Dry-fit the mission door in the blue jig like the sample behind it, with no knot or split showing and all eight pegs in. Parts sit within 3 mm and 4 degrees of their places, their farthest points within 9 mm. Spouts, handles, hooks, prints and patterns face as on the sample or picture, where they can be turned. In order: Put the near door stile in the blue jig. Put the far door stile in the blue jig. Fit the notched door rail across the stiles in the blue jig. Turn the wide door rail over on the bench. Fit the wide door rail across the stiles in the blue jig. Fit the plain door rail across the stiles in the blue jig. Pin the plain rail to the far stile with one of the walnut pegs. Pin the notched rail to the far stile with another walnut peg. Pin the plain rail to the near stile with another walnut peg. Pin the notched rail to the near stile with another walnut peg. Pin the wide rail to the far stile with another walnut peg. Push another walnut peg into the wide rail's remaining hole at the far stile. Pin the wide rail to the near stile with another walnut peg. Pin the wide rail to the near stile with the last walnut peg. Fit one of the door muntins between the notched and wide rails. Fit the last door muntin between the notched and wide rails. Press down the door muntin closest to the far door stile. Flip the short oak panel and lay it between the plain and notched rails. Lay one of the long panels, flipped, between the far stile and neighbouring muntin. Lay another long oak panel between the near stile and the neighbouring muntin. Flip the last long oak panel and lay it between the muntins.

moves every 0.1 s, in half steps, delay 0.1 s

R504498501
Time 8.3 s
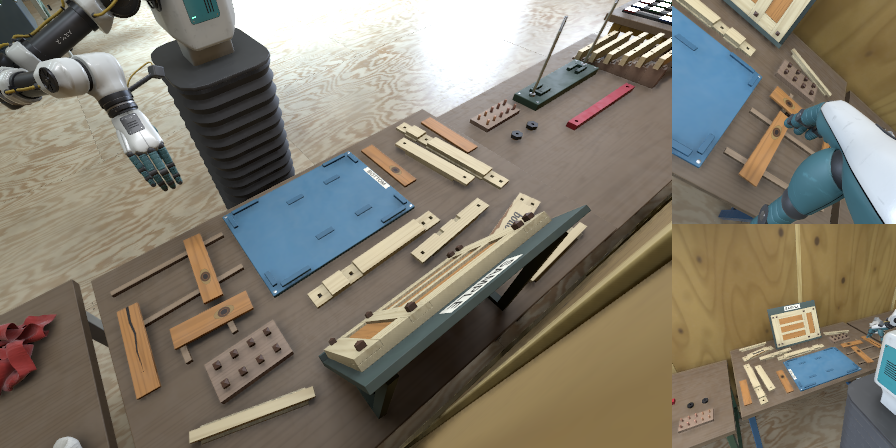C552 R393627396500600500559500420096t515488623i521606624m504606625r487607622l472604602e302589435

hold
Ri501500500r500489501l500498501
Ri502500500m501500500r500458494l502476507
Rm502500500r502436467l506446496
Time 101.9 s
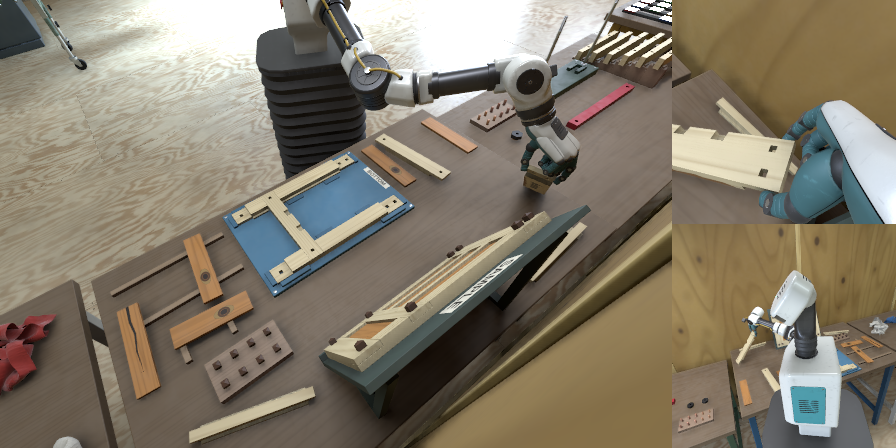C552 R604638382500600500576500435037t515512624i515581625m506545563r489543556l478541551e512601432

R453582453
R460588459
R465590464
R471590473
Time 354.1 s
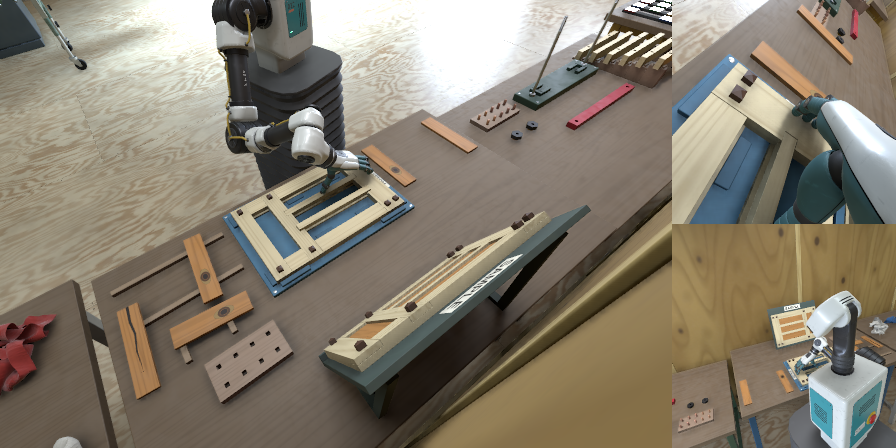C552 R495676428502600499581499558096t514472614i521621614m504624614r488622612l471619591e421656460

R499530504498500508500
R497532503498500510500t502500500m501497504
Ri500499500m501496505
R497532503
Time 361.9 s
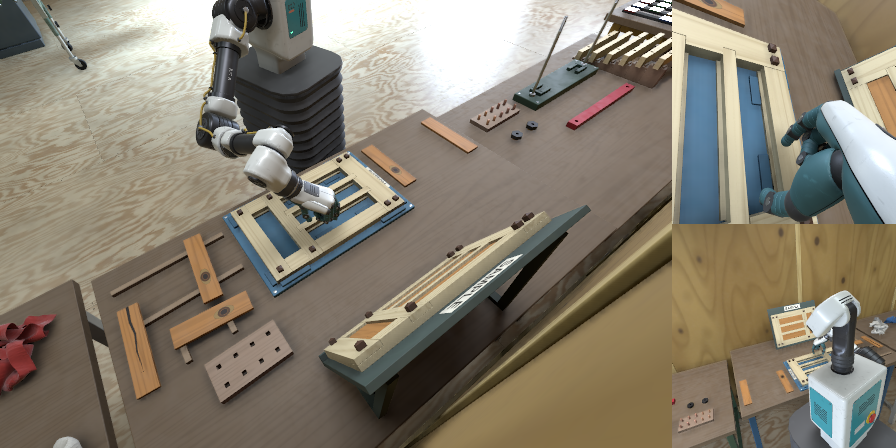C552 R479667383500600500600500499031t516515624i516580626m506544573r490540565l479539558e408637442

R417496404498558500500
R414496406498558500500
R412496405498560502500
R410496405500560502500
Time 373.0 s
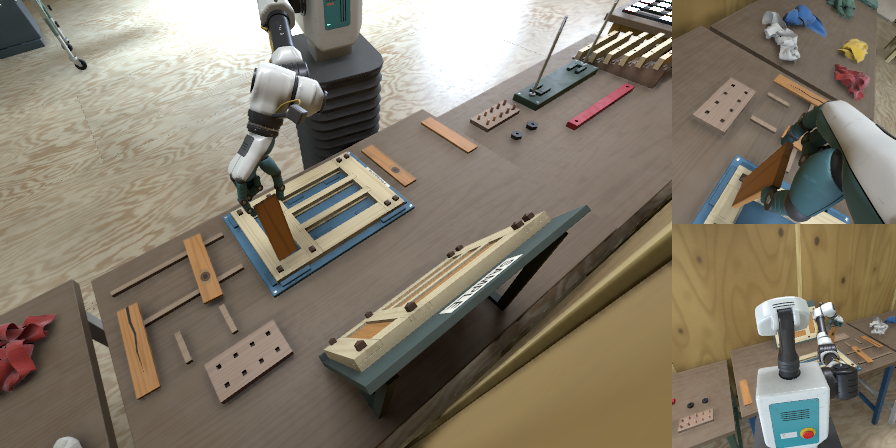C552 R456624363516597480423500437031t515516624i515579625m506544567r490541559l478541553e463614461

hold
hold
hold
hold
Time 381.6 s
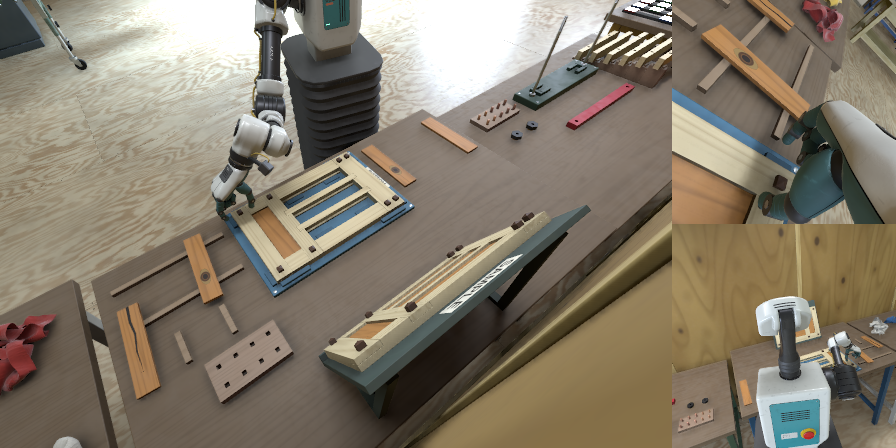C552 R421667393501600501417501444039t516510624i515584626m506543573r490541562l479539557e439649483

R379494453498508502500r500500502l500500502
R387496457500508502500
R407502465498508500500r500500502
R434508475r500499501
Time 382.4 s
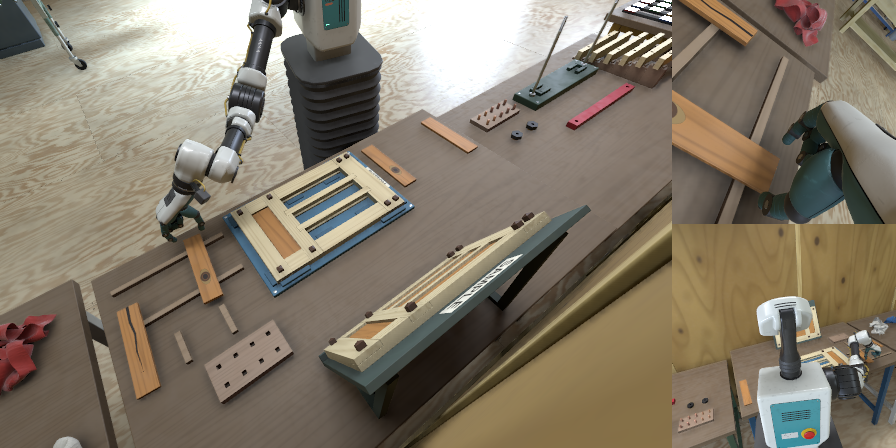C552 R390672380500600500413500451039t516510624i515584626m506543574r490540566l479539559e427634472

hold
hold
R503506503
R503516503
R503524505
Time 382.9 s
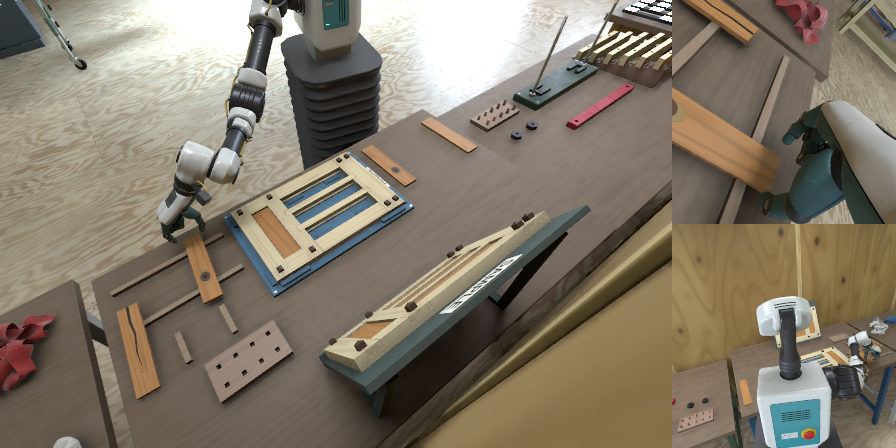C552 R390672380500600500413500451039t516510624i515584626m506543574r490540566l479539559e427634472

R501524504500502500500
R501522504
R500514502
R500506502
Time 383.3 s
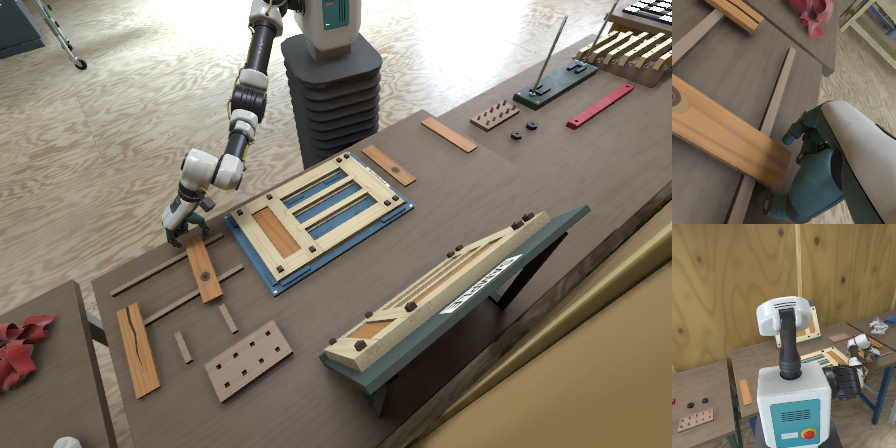C552 R391678381500600500413500451039t516510624i515584626m506543574r490540566l479539559e428635473

R502498502
hold
hold
hold
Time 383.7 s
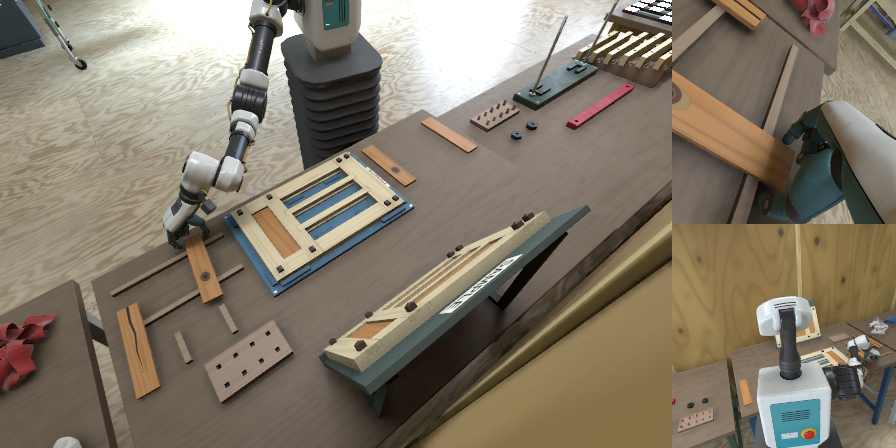C552 R391679380500600500413500451039t516510624i515584626m506543574r490540566l479539559e428635473

Rt499505500i500495500
hold
Ri500495500
Rt500504500i500495500
Rt500503500i500495500
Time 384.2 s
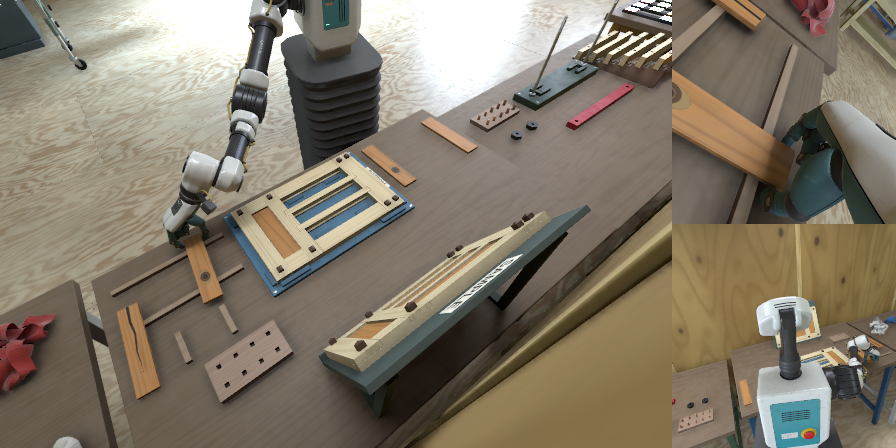C552 R391679380500600500413500451032t515514624i515579626m506543574r490540566l479539559e428635473

Rt500503500i500495500
Rt500501500i500498500
Rt501505499i501494499m500500498r500501498l500500499
R501488504m500500497r500500497l501500497
R501474504t501507499i501493499m500500497
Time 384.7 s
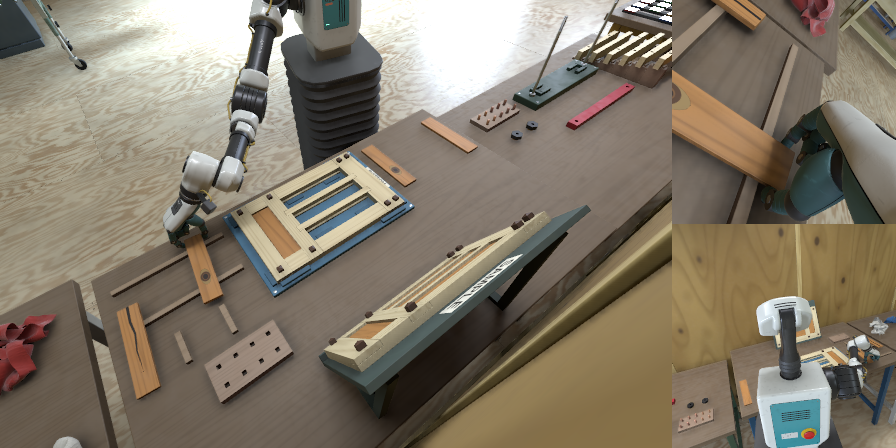C552 R391679381500600500413500451028t515516624i515575625m506544572r490540565l479539558e428635473

R499452506496498499500i500494499m500500497r500500497
R496430509493498496500t500507500m500500497r500500497l500500498
R493412515489500494500m500500497
R494398517486500491500t500506500m500500497r499501498l500501498
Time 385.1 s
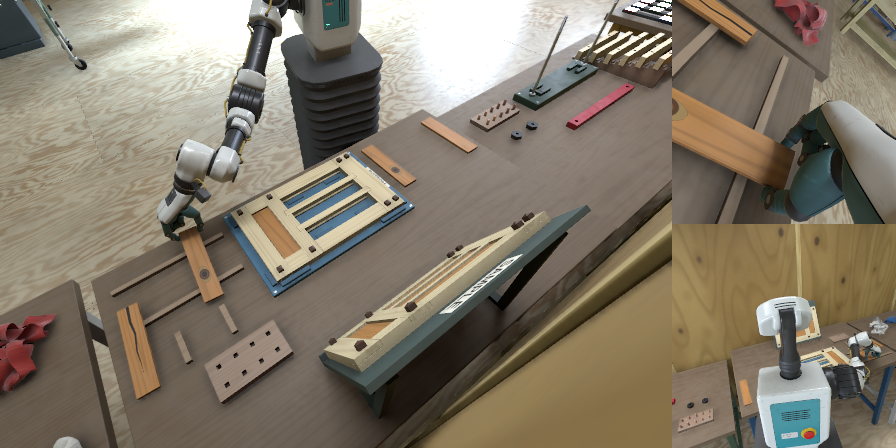C552 R390667382502600496413500451028t515516624i515575625m506544569r491540561l479539555e423636475

R494390519484500490500
R492386519484500490500
R492390519484500490500r500501498l500501499
R494396517484500490500
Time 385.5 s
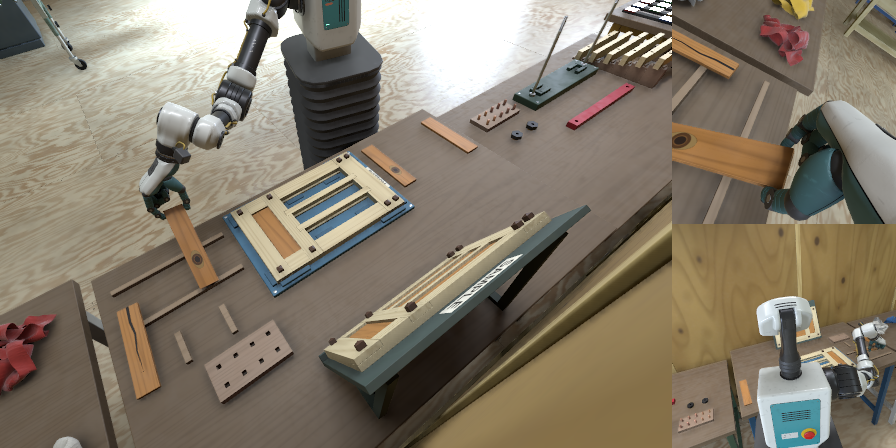C552 R388646384509598484413500451028t515516625i515575625m506544567r490541560l479540554e413633478

R495410513489500494500
R498428510495500497500
R502448502500500500500
R504460499505500503500
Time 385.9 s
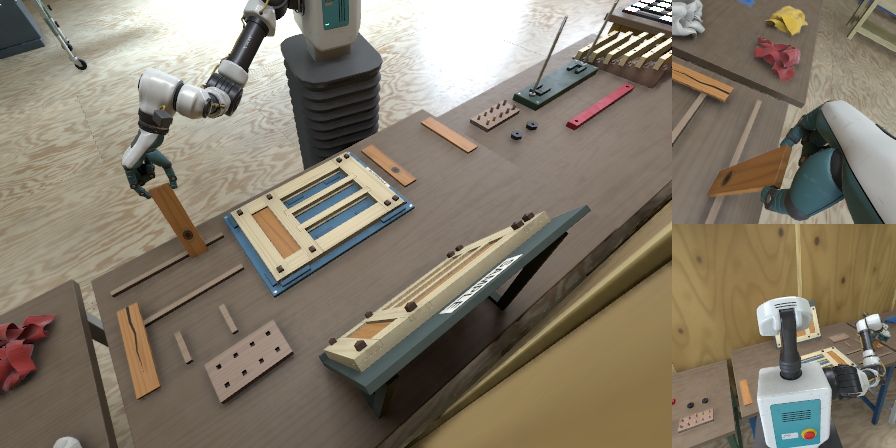C552 R388632386511597479413500451028t515516625i515575625m506544567r490542559l478541553e409628477

R505468497511500505500
R505476497513500507500
R505484495516500510500
R505490495524500513500
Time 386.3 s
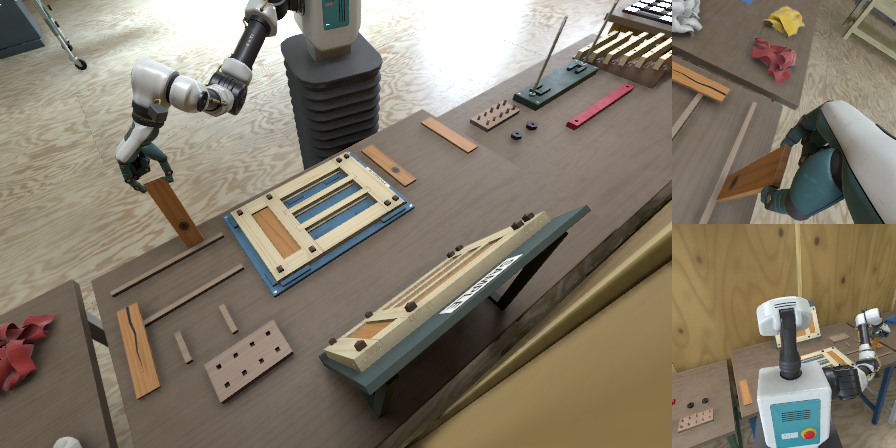C552 R388628385507599488413500451028t515516625i515575625m506544567r490542559l478541553e417624470

R508494493529500517500
R508496493533500519500
R508496493531500519500
R508496493529500519500
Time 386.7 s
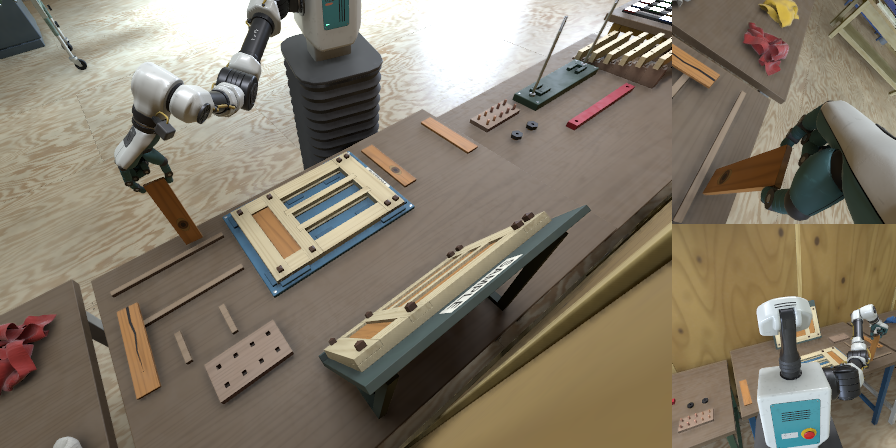C552 R389628384497600507413501451028t515516625i515575625m506544567r490542559l478541553e426618464

R507496495523500515500
R506496499518500510500
R503496503511500506500
R502496502
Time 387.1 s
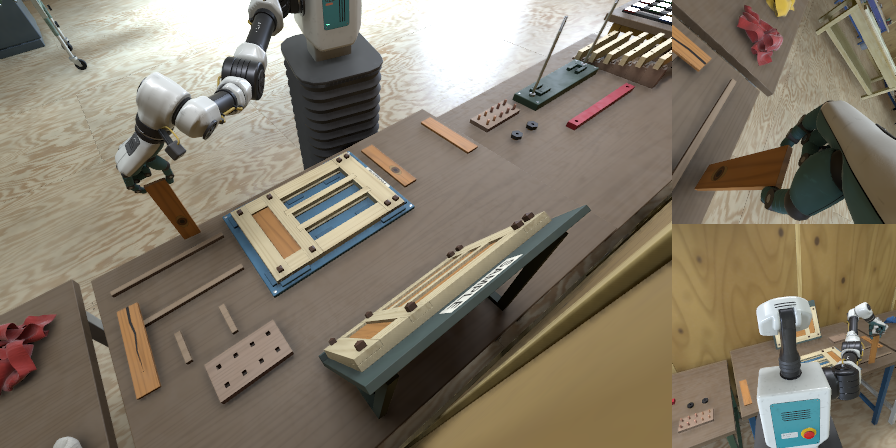C552 R389628383488597522413501451028t515516625i515575625m506544567r490542559l478541553e434608459

Rt499507499
hold
hold
hold
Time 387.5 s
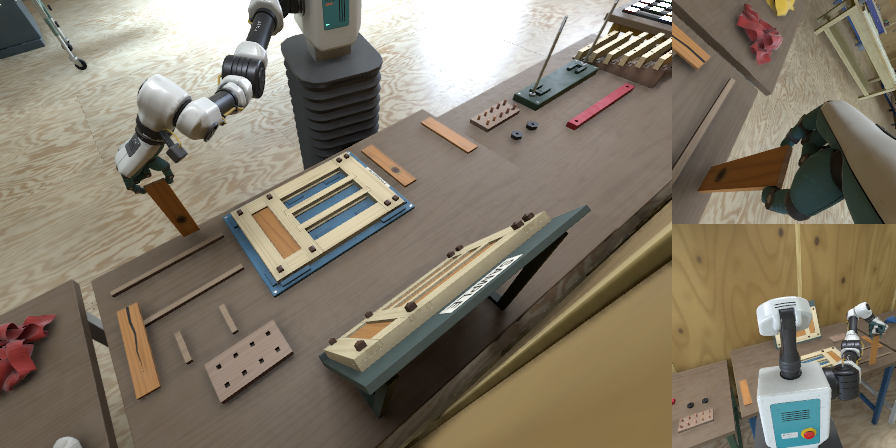C552 R389628383487597523413500451028t514516624i515575625m506544567r490542559l478541553e435606458

hold
R503496507
hold
hold
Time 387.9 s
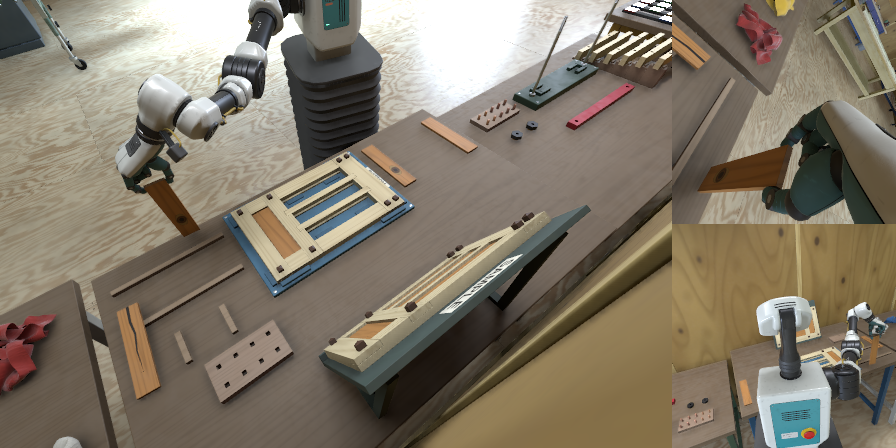C552 R389628383487597523413500451028t514516624i515575625m506544567r490542559l478541553e435607458

hold
R501484504
R501472504500498500500
R500460502500494500500
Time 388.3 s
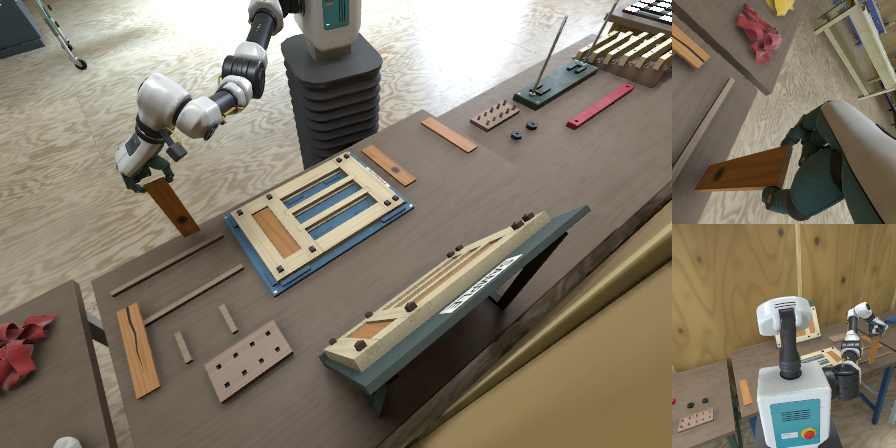C552 R389627383487597523413500451028t514516624i515575625m506544567r490542559l478541553e435607458

R500456500500488500500
R498460498500486500500
R500470500500488500500
R500482502
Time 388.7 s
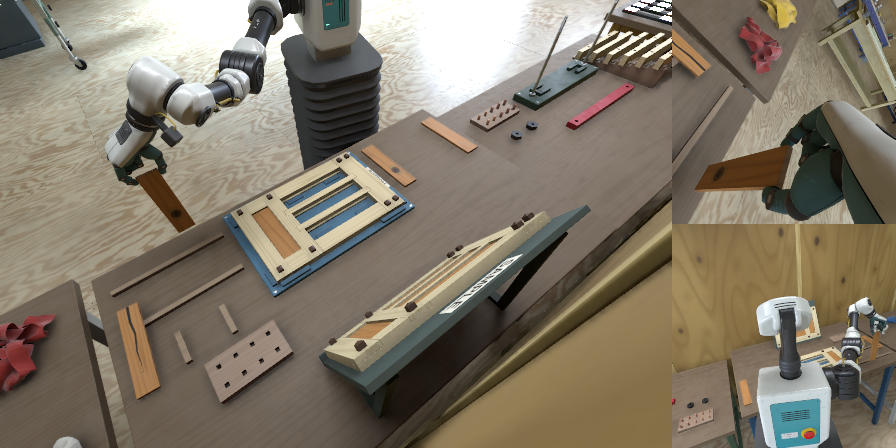C552 R389620382486597522417500445028t514516624i515575625m506544567r490542559l478541553e435603457

Rt501506499
hold
hold
B498500503
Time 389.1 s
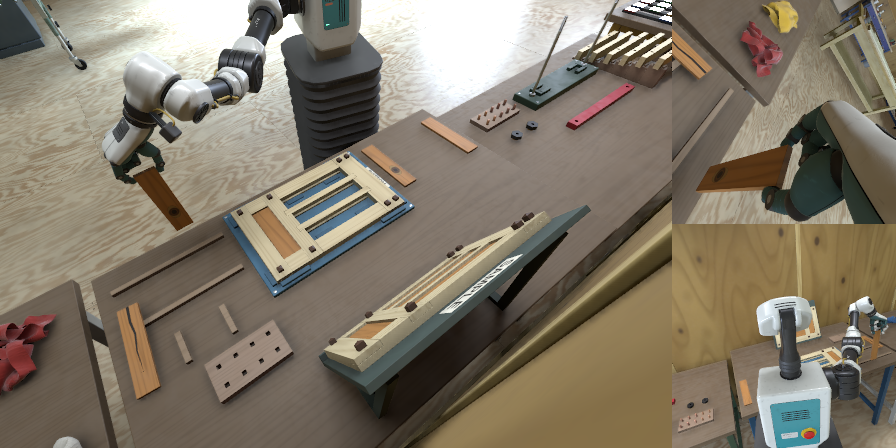C552 R389619382486597522418500443028t514516624i515575625m506544567r490542559l478541553e434602457

B493500513
B485499528
B476498542
R500492508 B469498555
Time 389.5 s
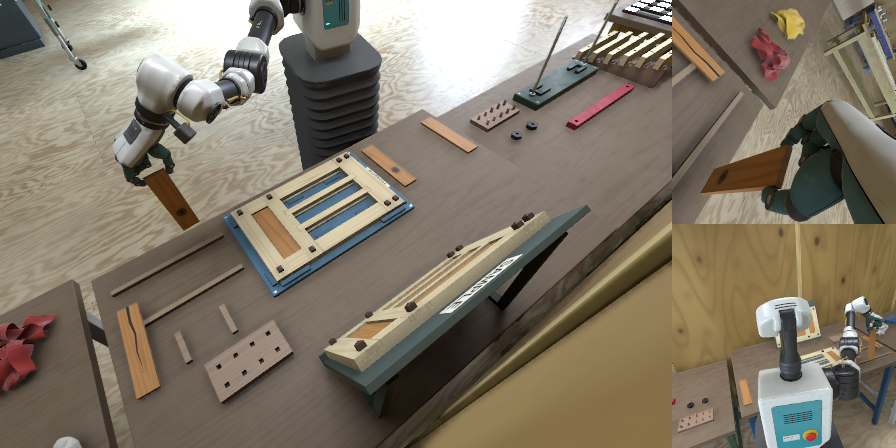C552 R397619380484596521421501439028t515516624i515575625m506544567r490542559l478541553e437603458

B463497565
B460496572
R503498505500498500500 B457496576
B457496577
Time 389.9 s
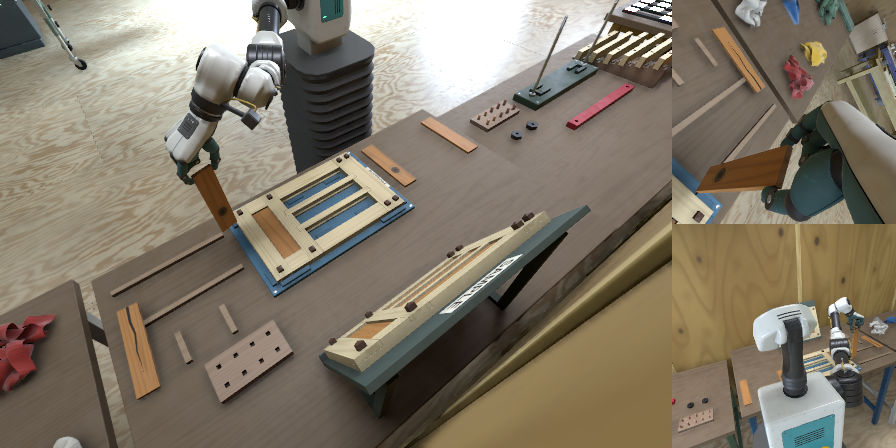C552 R425618380481597517434500425028t515516624i515575625m506544567r490542559l478541553e449602463

B459496574
B462496569
B467497560
B473498548
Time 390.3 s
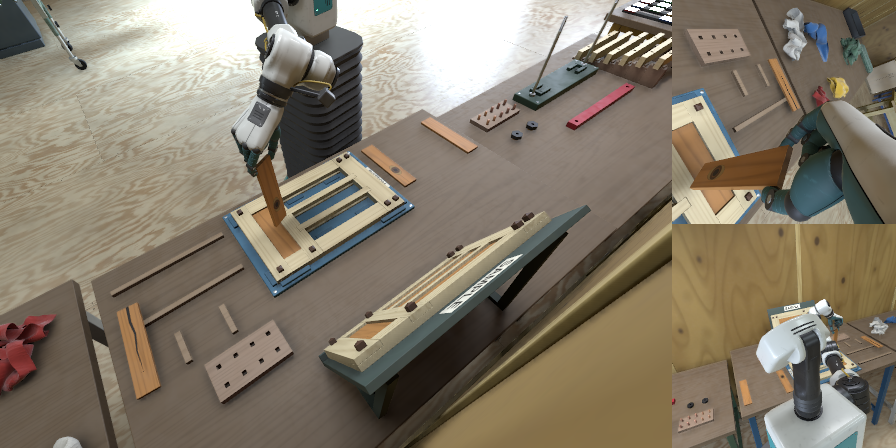C552 R456619386477597513452500413028t515516624i515575625m506544567r490542559l478541553e463602473

B480499535
R502496500 B488499522
hold
hold
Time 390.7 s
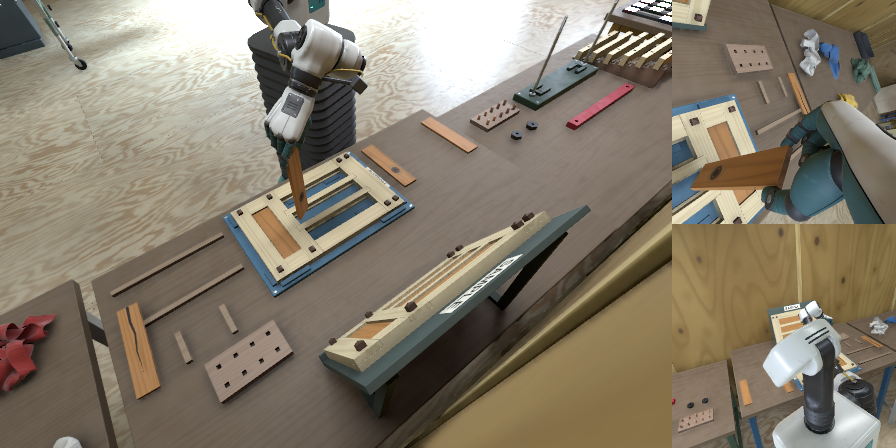C552 R469618391476597511460500408028t515516624i515575625m506544567r490542559l478541553e469602479

hold
hold
hold
hold
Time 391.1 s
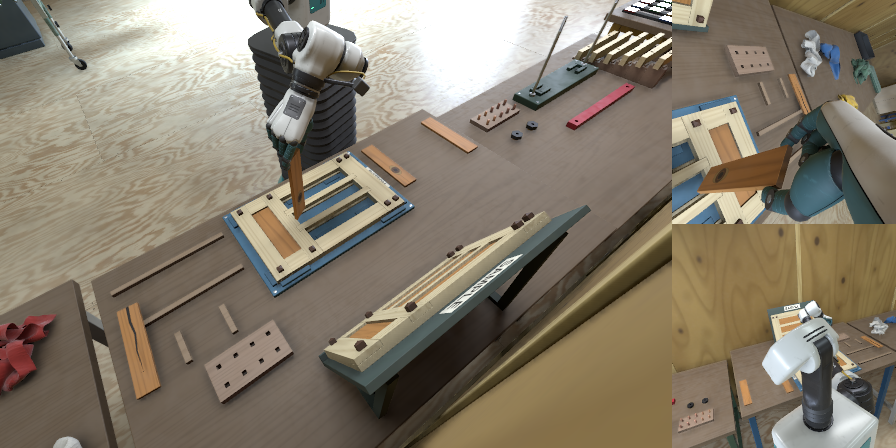C552 R469619390476597511460501409028t515516624i515575625m506544567r490542559l478541553e469602479

hold
hold
hold
R500484502500492500500
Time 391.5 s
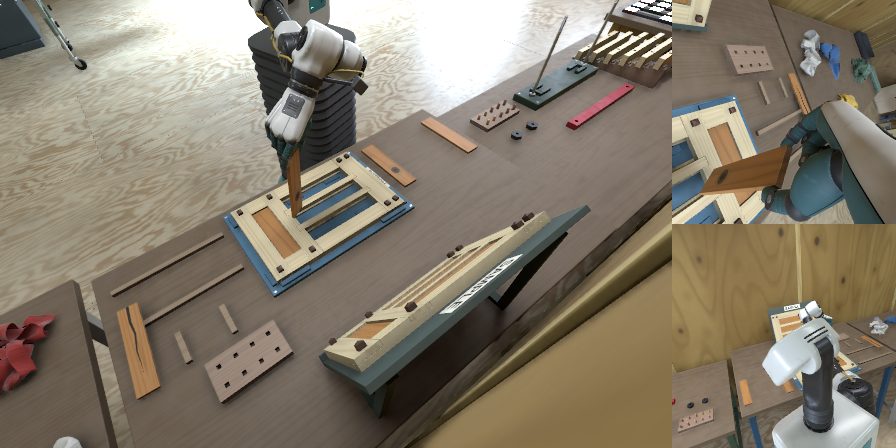C552 R469619390476597511460501409028t515516624i515575625m506544567r490542559l478541553e469602479

R498468498500484500500
R496448491498472500500
R497438487498462500500
R496434483498450500500
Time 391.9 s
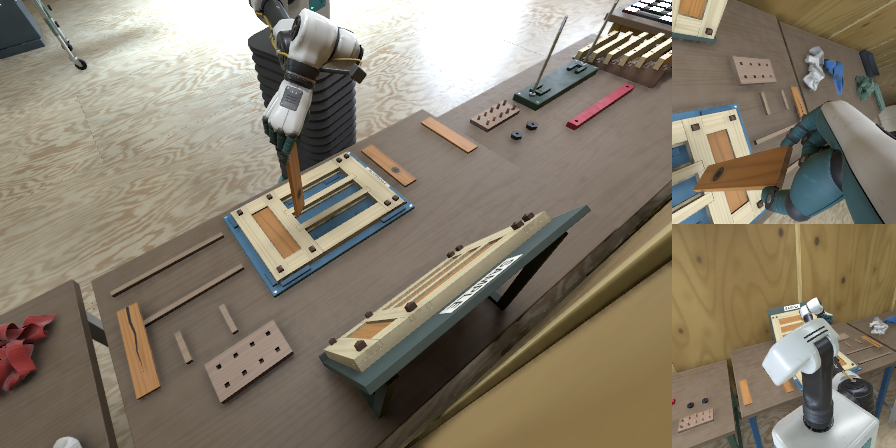C552 R469612388475597508472500404028t515516624i515575625m506544567r490542559l478541553e468600478

R494442480500444500500
R494464478500440500500
R494492478500440500500
R495526476500440500500
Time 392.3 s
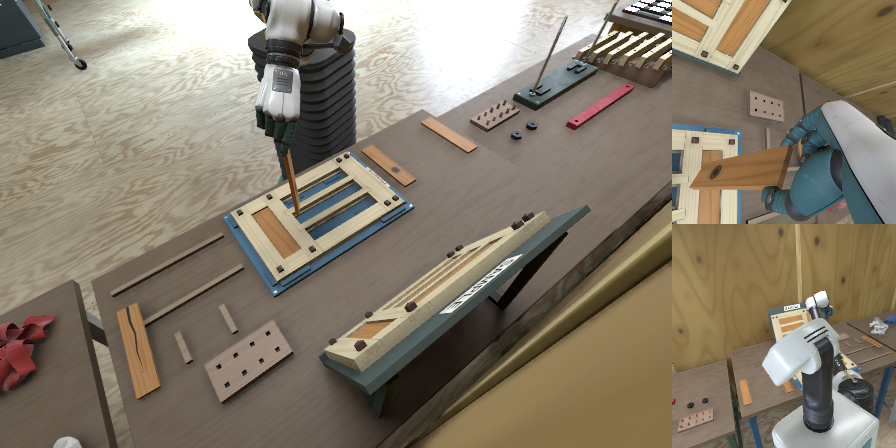C552 R468604383474597498510501401028t515516624i515575625m506544567r490542559l478541553e465596476

R493548476498442498500
R494564480498448498500
R495564485498454500500
R496552491500466500500
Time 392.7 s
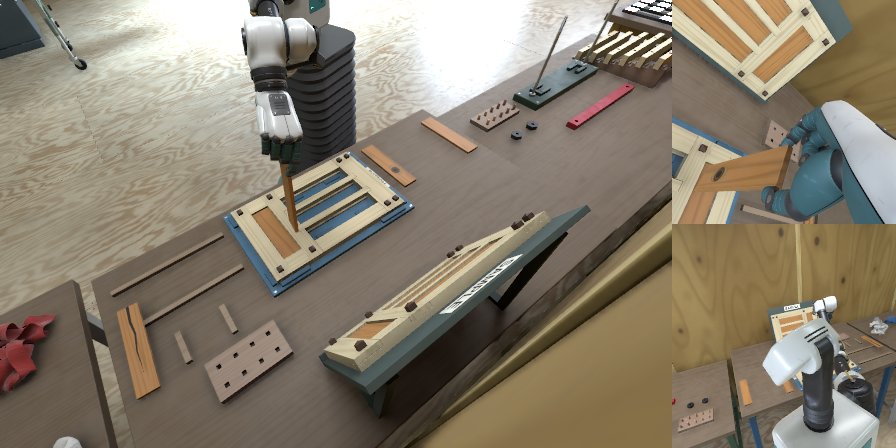C552 R467614378477597488546500411028t515516624i515575625m506544567r490542559l478541553e456601474

R497534495500478500500
R500514500
hold
R499496506498500498500
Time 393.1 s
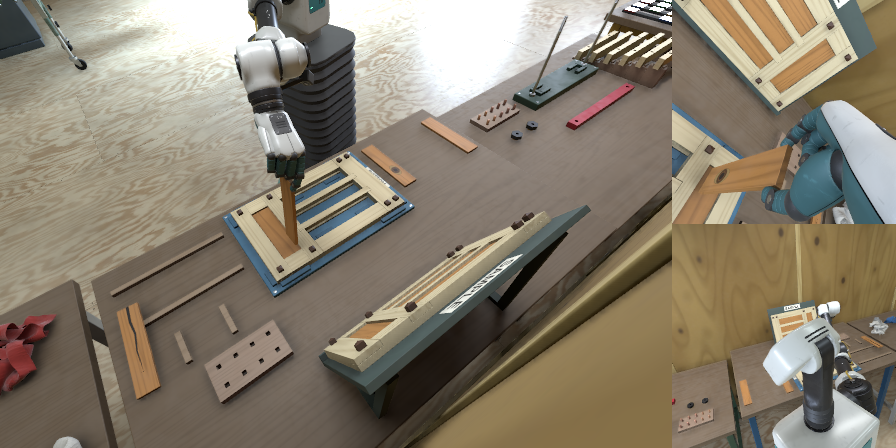C552 R467621376478597485558501419028t515516624i515575625m506544567r490542559l478541553e452604474

hold
hold
hold
R505506503
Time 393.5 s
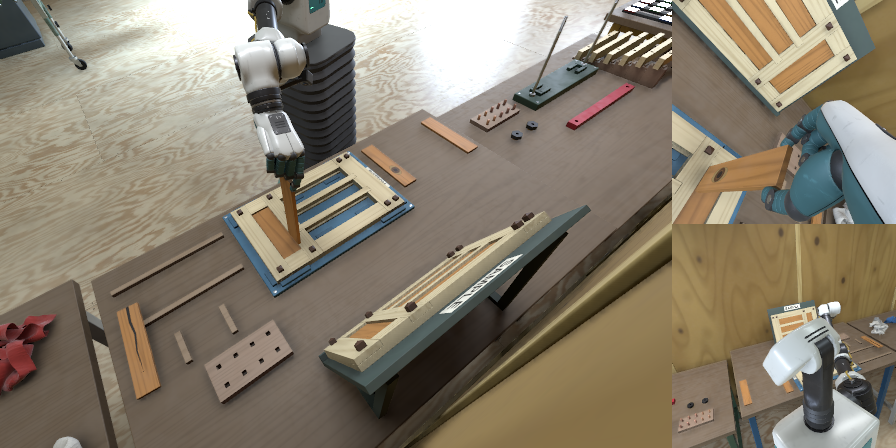C552 R467621376479597485558500419028t515516624i515575625m506544567r490542559l478541553e451605474

R513516505502500502500
R527518518
R540510531
R559506548
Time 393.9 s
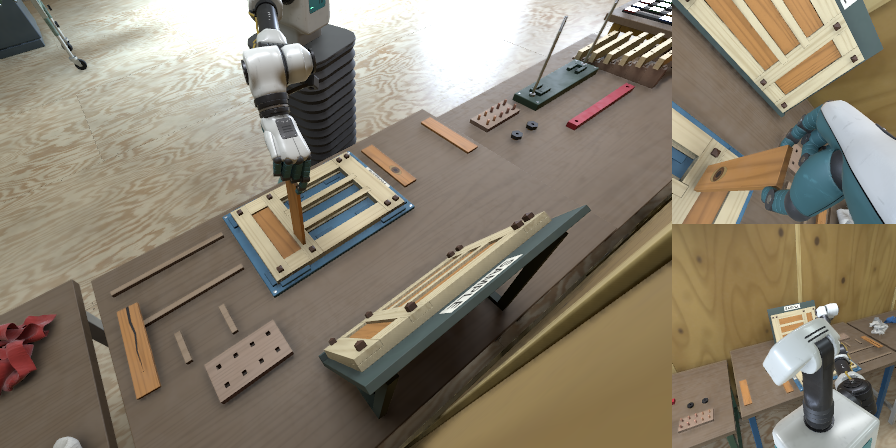C552 R470624377478597486558501419028t515516624i515575625m506544567r490542559l478541553e453606475

R574510557
R582518563500500498500
R581526561
R577538558503500495500
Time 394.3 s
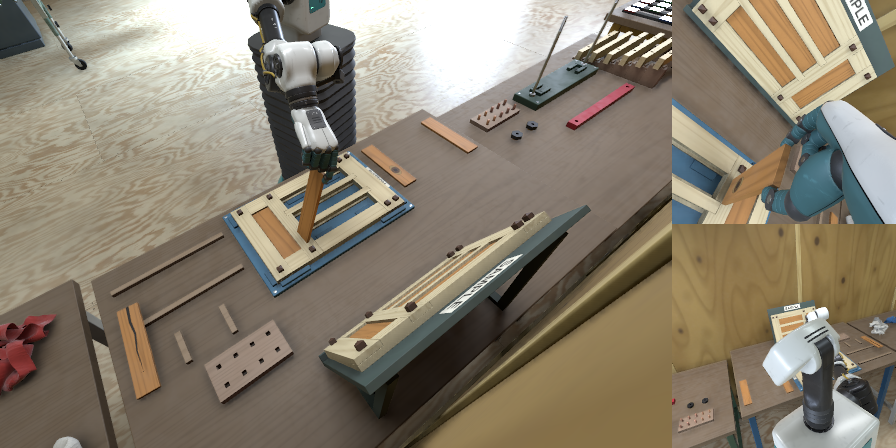C552 R485627388479597485558500419028t515516624i515575625m506544567r490542559l478541553e456617479

R574548555508500490500
R567558551509500488500
R562566546509500488500
R554576543509500488500
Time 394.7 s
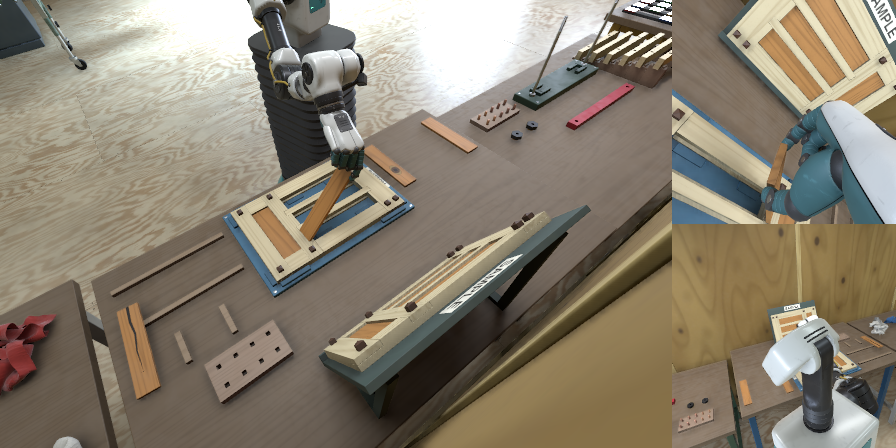C552 R499638398485598489558500419028t515516624i515575625m506544567r490542559l478541553e460626484

R549580537509500486500
R538582531509500488500
R529582525509500488500
R520576519508500490500
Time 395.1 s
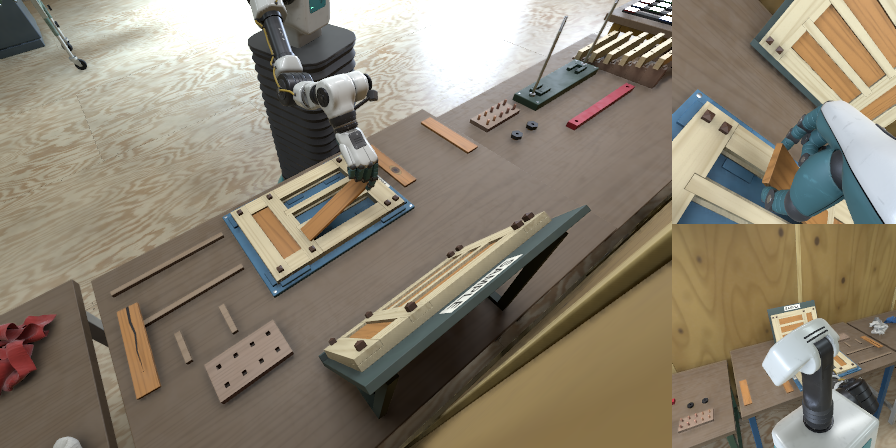C552 R508655405493600496558500418028t515516624i515575625m506544567r490542559l478541553e461635490

R514566513506500491500
R508554508504500493500
R505542507
R501530504500500498500
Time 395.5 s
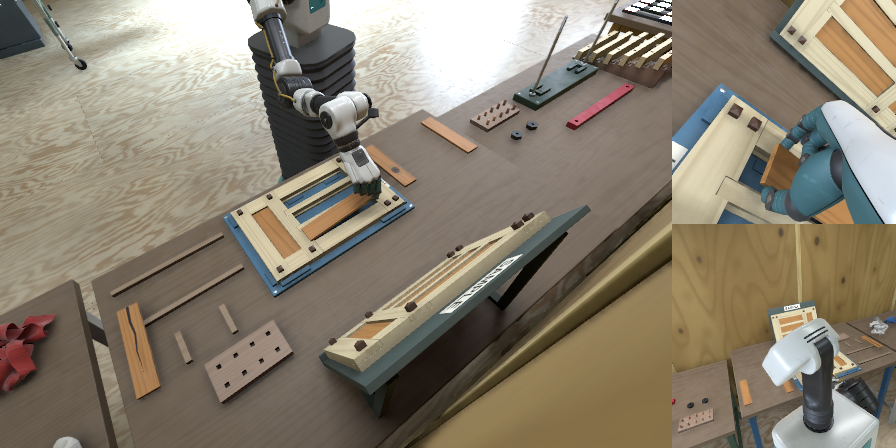C552 R511668407499600500558500418028t515516624i515575625m506544567r490542559l478541553e459640493

R501524504
hold
R500502502
hold
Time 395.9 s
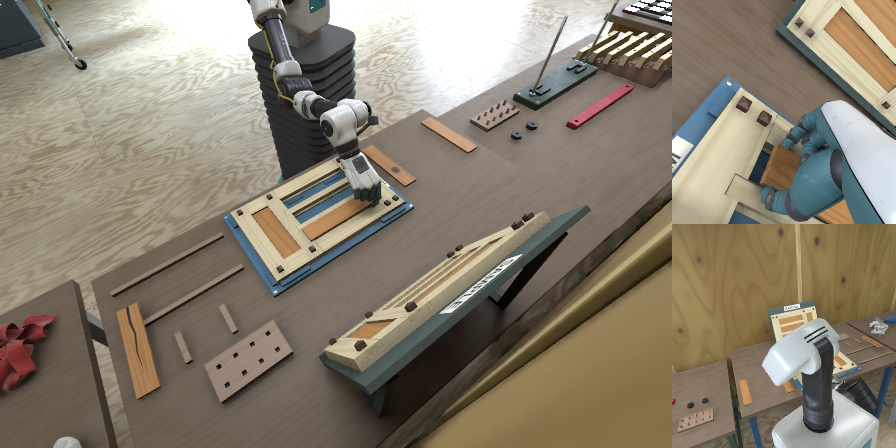C552 R512673407499600500558500418028t515516624i515575625m506544567r490542559l478541553e459641494

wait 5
R503496505
R506496510
R510494512
R510496510
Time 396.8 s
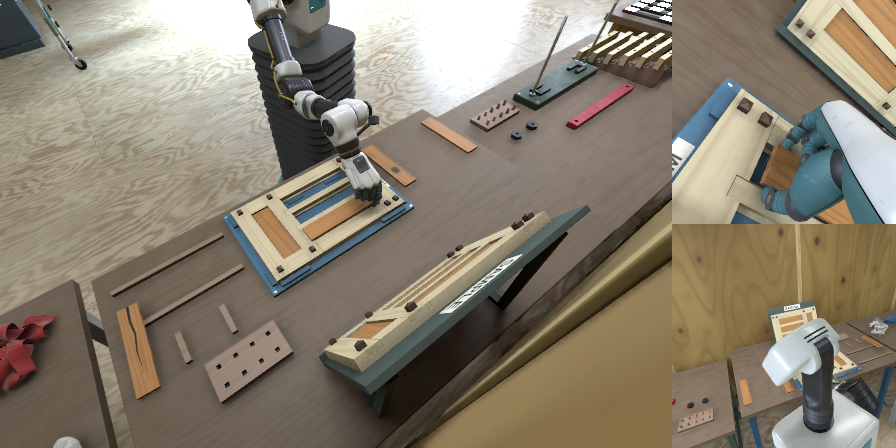C552 R512673408499600500558500418028t515516624i515575625m506544567r490542559l478541553e459642495

hold
R503496505
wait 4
R499496504500502500500
hold
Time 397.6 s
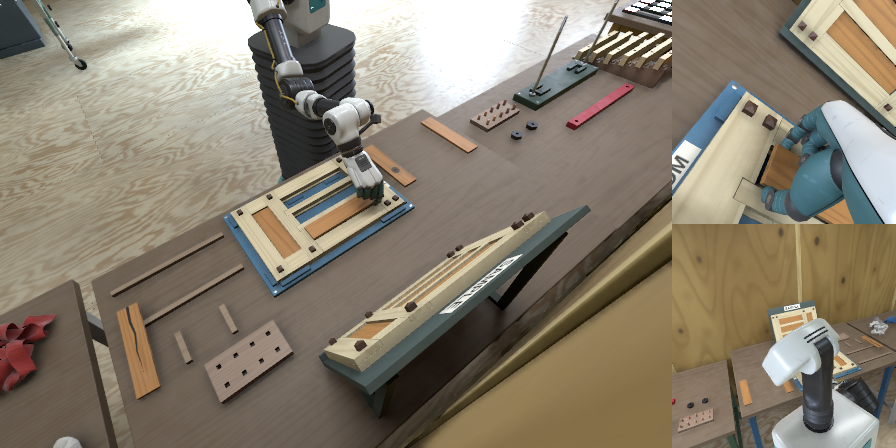C552 R513673408499600500558500418028t515516624i515575625m506544567r490542559l478541553e460642495

R499496504500504500500
hold
hold
hold
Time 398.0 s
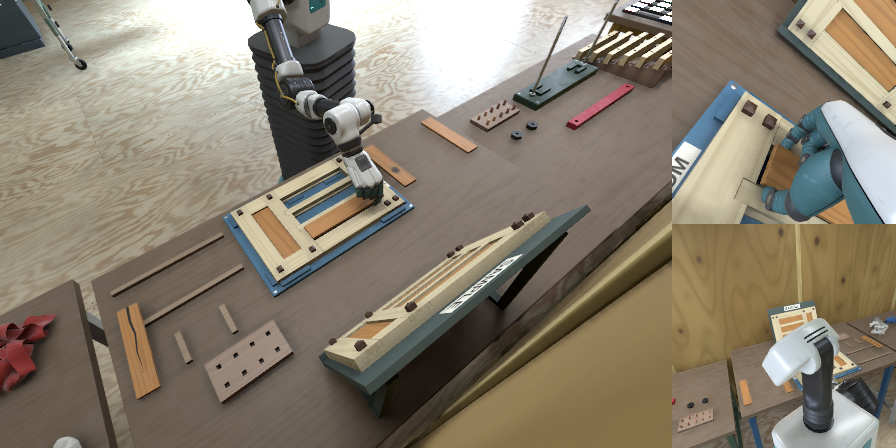C552 R513673409499600500556501417028t514516624i515575625m506544567r490542559l478541553e460642495

R500496502500498500500
R500496502500496500500
R500494502500494500500
R500496502500494500500
hold
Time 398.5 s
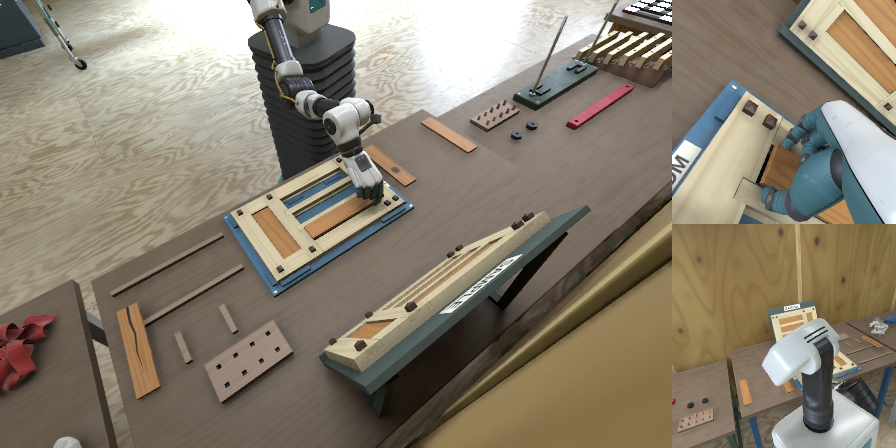C552 R513673408499600500558501419028t515516624i515575625m506544567r490542559l478541553e460642495

R499496504
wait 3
R500496502500502500500
hold
R500496502500504500500
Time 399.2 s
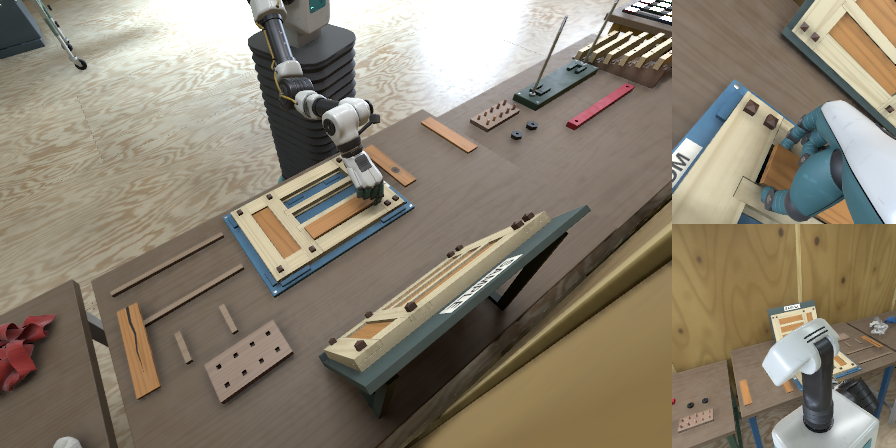C552 R513673408499600500559501419028t515516624i515575625m506544567r490542559l478541553e460642495

R499496504500504500500
hold
hold
hold
